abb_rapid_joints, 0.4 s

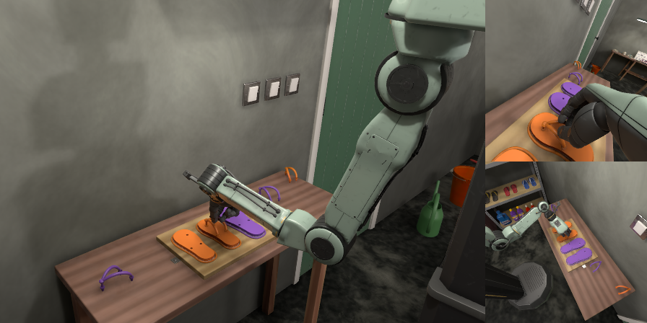R joints -5 8 95 -38 -91 96, 596 -80 884, 28 1 -96, 0 -100 -1, 4, tips 21 45 148, 31 68 149, 8 69 150, -13 48 80. Torso joints 739. Camera -122 769 1616, 54 -73 -43, -79 -61 5
MoveAbsJ [-5.3,8.4,94.7,-37.9,-90.6,95.9], vmax, fine, tool0;
g_MoveTo 4.1;
Set_thumb [20.9,45.5,148.1];
Set_index [31.4,68.5,149.4];
Set_middle [8.1,68.9,149.9];
Set_ring [-13.3,48.3,80.0];
Set_torso [738.9];

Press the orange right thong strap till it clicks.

MoveAbsJ [-5.4,9.0,96.0,-38.2,-93.3,94.0], vmax, fine, tool0;
g_MoveTo 10.0;
Set_thumb [18.7,41.0,149.1];
Set_index [30.3,70.4,150.4];
Set_middle [8.1,69.0,150.3];
Set_ring [-13.3,48.3,80.3];
Set_torso [738.0];
